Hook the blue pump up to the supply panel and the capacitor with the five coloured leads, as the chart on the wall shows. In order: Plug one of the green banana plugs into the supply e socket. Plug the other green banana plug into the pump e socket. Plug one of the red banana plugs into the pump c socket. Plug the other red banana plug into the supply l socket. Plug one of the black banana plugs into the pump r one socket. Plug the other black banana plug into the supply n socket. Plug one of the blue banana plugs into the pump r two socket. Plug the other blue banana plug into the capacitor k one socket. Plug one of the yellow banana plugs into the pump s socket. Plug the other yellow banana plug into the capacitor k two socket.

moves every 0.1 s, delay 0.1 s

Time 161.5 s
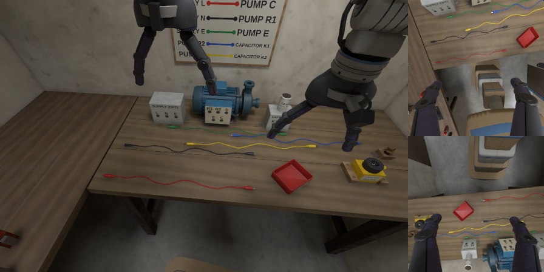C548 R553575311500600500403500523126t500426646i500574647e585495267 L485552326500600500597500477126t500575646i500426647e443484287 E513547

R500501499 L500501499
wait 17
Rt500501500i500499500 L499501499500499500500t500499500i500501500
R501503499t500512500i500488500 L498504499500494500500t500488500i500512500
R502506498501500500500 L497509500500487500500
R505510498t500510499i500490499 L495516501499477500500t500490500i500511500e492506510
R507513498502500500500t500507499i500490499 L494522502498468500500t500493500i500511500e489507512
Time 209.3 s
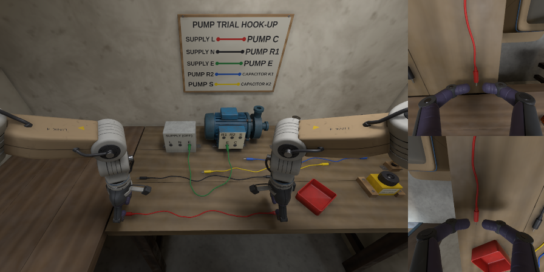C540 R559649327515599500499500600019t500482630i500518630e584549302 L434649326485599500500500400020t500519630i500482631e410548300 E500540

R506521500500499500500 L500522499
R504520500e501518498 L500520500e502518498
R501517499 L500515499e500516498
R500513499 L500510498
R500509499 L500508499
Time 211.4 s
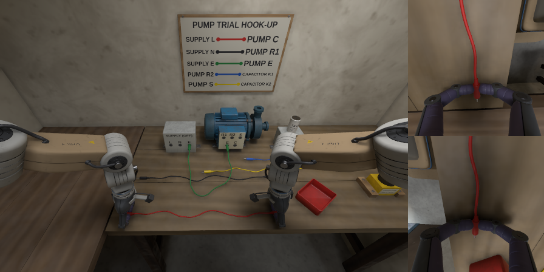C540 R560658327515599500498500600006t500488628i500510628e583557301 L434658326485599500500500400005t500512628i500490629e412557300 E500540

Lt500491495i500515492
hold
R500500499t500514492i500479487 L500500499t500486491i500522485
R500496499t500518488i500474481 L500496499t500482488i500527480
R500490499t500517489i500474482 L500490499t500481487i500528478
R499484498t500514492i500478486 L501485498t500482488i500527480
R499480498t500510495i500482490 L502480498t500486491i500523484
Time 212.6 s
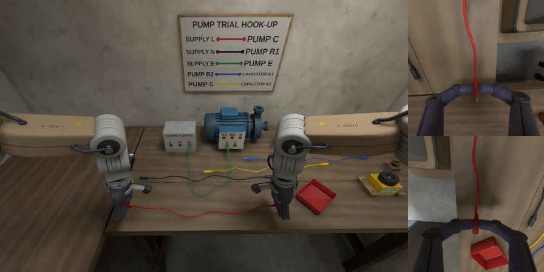C540 R558639326515599502492499600005t500489629i500511630e586542301 L437639325485599501495501400005t500512630i500490630e409542299 E500540

R483474497499474501500i500485491e493475499 L512474497499526499500t500488492i500519487e502475498
R483480497499472501500t500509494i500486491 L511480497499528499500t500487491i500520485
R483482497499472500500t500510494i500484490 L511482498499529499500t500485490i500523483
R484484497500473500500t500512492i500481488 L511484499499528500500t500483488i500525480
R483484498500472501500t500509495i500486492 L511484499500528500500t500482486i500528477
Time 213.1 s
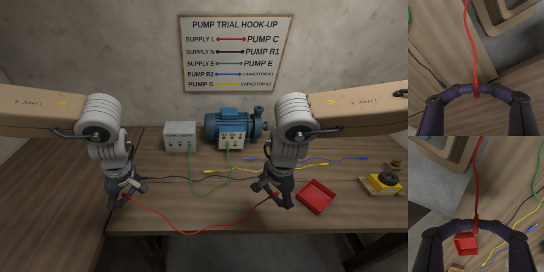C540 R548625325511599508441500581005t500489629i500511630e583531300 L444625324489599508442500418004t500511629i500490630e410531298 E500540

R484484498499472501500t500511493i500483489 L511484498500528499500t500481486i500529476
R486486498499475501500t500510494i500484490 L510486498499525499500t500483488i500527479
R490490498499482500500t500512492i500481487 L507490499499518500500t500482486i500529476
R494494498500489500500t500509494i500486491 L505494499499511500500t500483487i500528478
Rt500508495 L502498499500505500500t500486490i500523483
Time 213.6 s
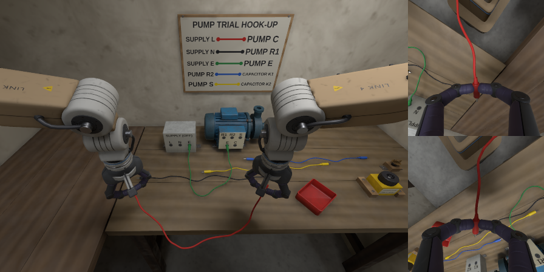C540 R541619324507599510416500554005t500489629i500511630e581526299 L448619324493599510416500445004t500511629i500490630e410526297 E500540

Lt500489493i500519487
R500501499 Lt500492495i500515491
hold
hold
hold
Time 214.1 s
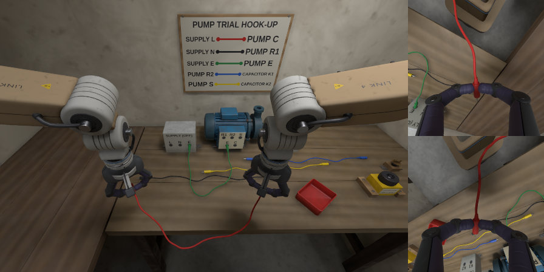C540 R541618324506599511415500552005t500489629i500511630e581526299 L448618324493599510415500448005t500512629i500490630e410526297 E500540

hold
B502500500
B506499500
B513498500
B520497500
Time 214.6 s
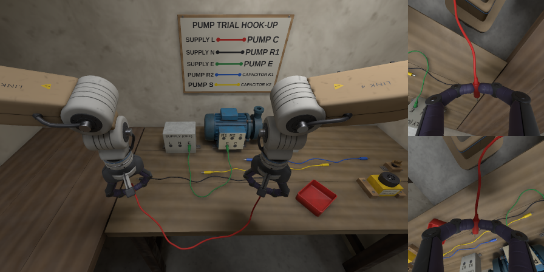C540 R541618325506599511415500552005t500489629i500511630e581526300 L448618324493599511415500447005t500512629i500490630e410526298 E500540

B526496500
B531495500
B536494501
L500500499 B538494501
B539494500
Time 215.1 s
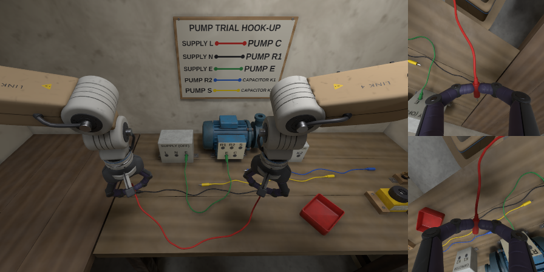C540 R541618324506599511415500552005t500489629i500511630e581526299 L448618324493599510415500447005t500512629i500490630e410526297 E500540

B541494500
B540494500
B537494500
B533495500
B529496500
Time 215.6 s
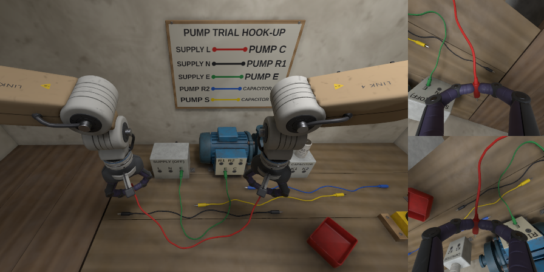C540 R541618324506599511415500552005t500489629i500511630e581526299 L448618324493599510415500447005t500512629i500490630e409526297 E500540

B522497500
B516497501
B510498501
hold
hold
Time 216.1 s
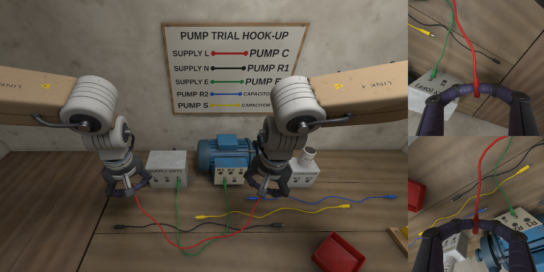C540 R541618324506599511415500552005t500489629i500511630e581526299 L448618324493599510415500447005t500512629i500490630e409526296 E500540

hold
hold
hold
R497505500501496501500 L502505500500503500500
R494511501501492502500 L503510501500508500500
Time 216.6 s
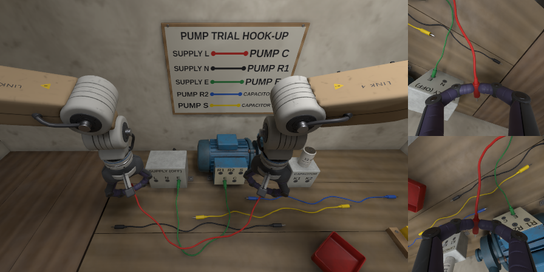C540 R540620324505599511413499549005t500489629i500511630e581527300 L449620324494599511413500450005t500512629i500490630e410526297 E500540

R488520504502485504500 L506519504499515499500
R483528506503478506500 L509526506498521499500
R480534507503473508500t500510494i500484490 L511532507498525499500
R480536509502473509500t500512492i500481487 L512534509498526499500t500489494i500518488
R483535512501477507500t500514491i500479485 L510533511498522499500t500487492i500521485
